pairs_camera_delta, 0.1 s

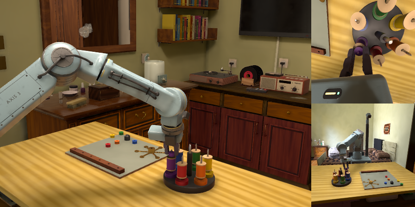R 62 156 1091, 9 83 55, 96 8 -28, 20. Base. Camera 527, 1 -97 -25

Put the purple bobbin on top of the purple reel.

position x=+0 y=+4 z=+1 grip=-4
